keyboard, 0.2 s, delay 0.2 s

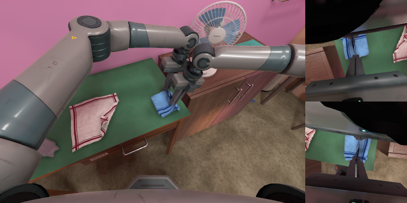R 100 540 381, -27 96 -4, 91 27 32, 6. L 70 538 465, -23 96 -14, -91 -26 -31, 2. Base. Head 0 54. Camera 709, 0 82 58, 100 0 0

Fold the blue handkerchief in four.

R> d4 f12 w2 x1 L> d4 f12 w1 z3
